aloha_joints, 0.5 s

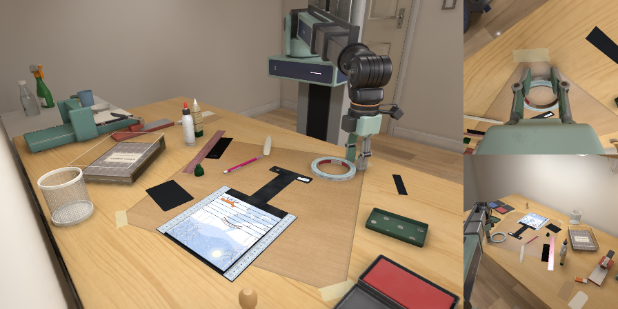R joints -49 83 95 117 0 -84 75, 484 505 15, 0 0 -100, 43 90 0, 36. Torso joints 582. Camera 1151 822 382, -56 -70 -44, -76 64 -5
[-0.861, 1.454, 0.095, 0.117, 0.000, -1.459, 1.310, 0.37, 0.582]

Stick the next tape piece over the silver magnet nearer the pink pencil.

[-0.858, 1.454, 0.095, 0.117, 0.000, -1.459, 1.306, 0.37, 0.582]
